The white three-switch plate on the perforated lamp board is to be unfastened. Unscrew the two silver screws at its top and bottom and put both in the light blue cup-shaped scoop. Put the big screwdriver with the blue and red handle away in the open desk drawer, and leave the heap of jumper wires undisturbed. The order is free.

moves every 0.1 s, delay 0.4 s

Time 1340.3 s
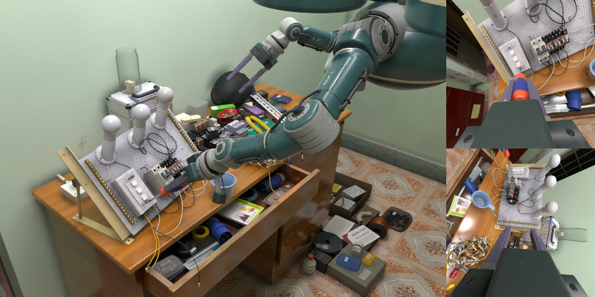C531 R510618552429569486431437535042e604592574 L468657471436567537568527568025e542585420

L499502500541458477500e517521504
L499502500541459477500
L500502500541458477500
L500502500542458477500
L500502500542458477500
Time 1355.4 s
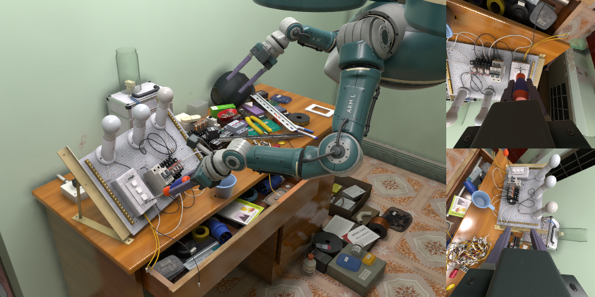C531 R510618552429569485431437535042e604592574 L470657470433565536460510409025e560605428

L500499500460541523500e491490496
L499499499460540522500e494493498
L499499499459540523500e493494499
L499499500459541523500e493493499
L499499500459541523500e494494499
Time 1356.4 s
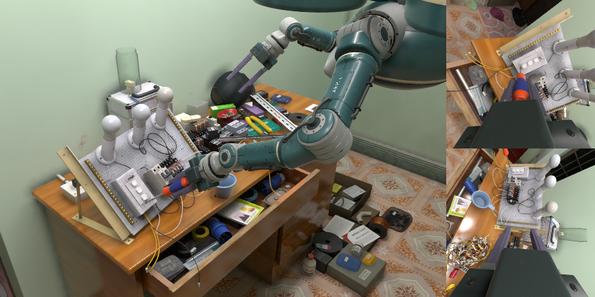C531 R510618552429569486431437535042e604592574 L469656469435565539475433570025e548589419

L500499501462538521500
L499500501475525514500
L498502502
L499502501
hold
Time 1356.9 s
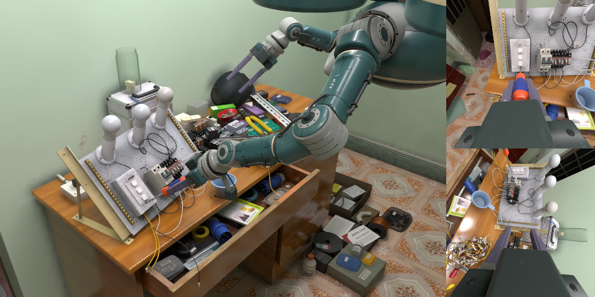C531 R510618552429569486431437535042e604592574 L469656470436567538553502585025e546587419

hold
L499501500500500500500
L498502501
L498502501
L498501501
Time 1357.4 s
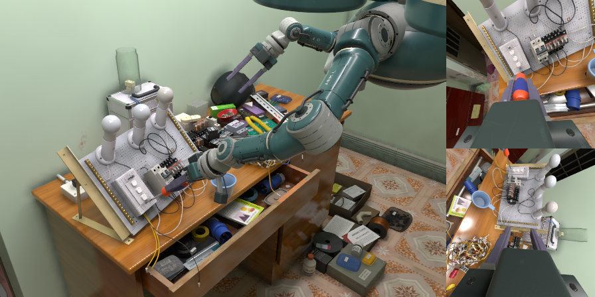C531 R510618552429569486431437535042e604592574 L469656470436567538568527568025e543585419

hold
hold
L499501500516484491500
L499501500532467482500
L499501499540459477500
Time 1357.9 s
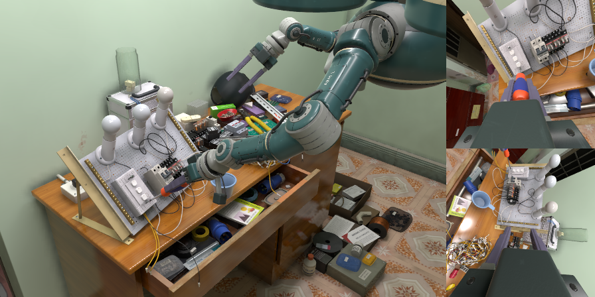C531 R510618552429569485431437535042e604592574 L468657470436567538568527568025e543585420

L499502499541458477500
L499502499542458477500
L499502500542458477500
L499502500541459477500
L499501501541458476500
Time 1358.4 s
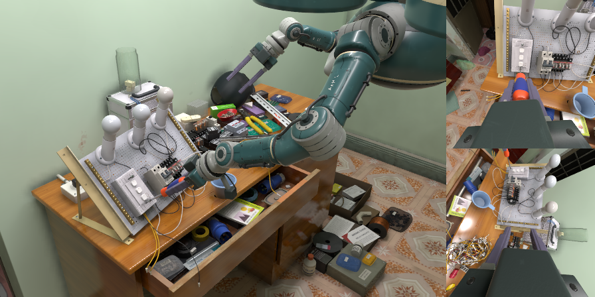C531 R510618552429569486431437535042e604592574 L468657470436567539534479592025e546589420

L500501501541458477500
L500502501541458477500
L500502501541459478500
L500501501541459477500
L500501501541459477500
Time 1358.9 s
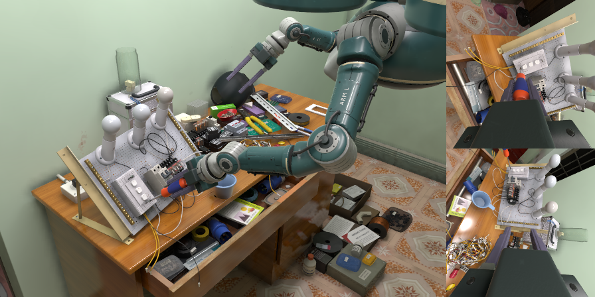C531 R510618552429569486431437535042e604592574 L468657470435565539453425547025e555599425

L500501501541459477500e508519536
L499501501541458477500
L499501502541458477500
L499500502541459477500
L499500502541459477500
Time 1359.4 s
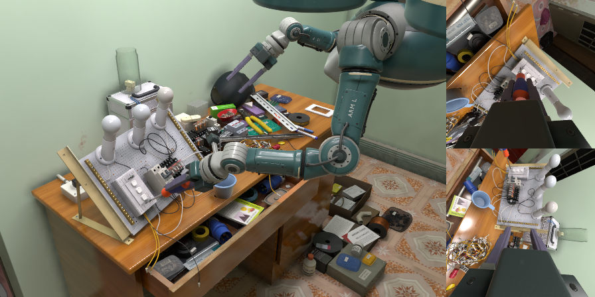C531 R510618552429569486431437535042e604592574 L469658470434564538427454450025e563611438

L499500501541459477500
L499500501541459477500e492501535
L498500501540459477500
L498500501540459477500
L498500501540459477500
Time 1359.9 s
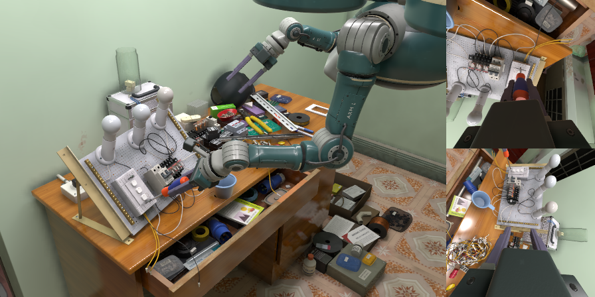C531 R510618552429569486431437535042e604592574 L469657470434565536483534408025e564617455

L498500501541459477500e488494520
L498500500541459477500e492496509
L498501500541459477500e497499497
L498501500541459477500e499501494
L498501500540459477500e497500497
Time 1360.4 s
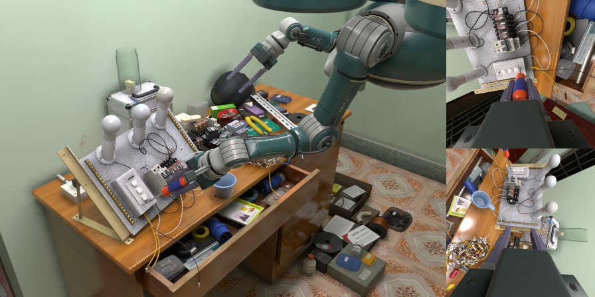C531 R510618552429569486431437535042e604592574 L469657471435567536559574468025e559616471

L498501500540459477500e496499499
L498501500541459477500e497499498
L499501499541459477500e497500498
L499501499541460477500
L499501499541459477500
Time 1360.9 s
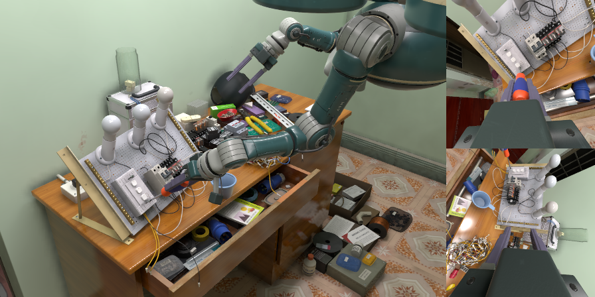C531 R510618552429569485431437535042e604592574 L468657470436567537570532564025e557615473

L499501500538461478500
L499501500524475486500
L499501500510490494500
hold
hold
